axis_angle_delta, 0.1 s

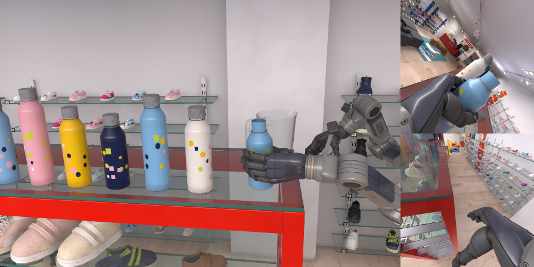R 406 -268 1429, 18 46 -87, 84 -53 -11, 96, tips 15 -12 123, 21 106 124, 4 106 125, -13 107 122, -28 104 102. L 618 45 1572, 69 -73 0, -73 -69 -1, 50, tips 17 -12 124, 21 -77 125, 4 -77 125, -13 -76 122, -27 -79 109. Camera 581 937 1888, 19 -94 -28, -98 -19 -4

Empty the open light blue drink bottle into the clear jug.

right position: 0.0 0.0 0.0; rotation: -0.74 -0.67 -0.05 0.1
left position: 0.0 0.1 0.2; rotation: -0.56 0.83 -0.05 0.1; gripper: 3.4; thumb: 0.0 -3.2 -0.7; index: -0.1 1.8 -0.3; middle: 0.0 0.8 -0.2; ring: 0.0 0.4 -0.1; little: 0.0 0.3 0.0
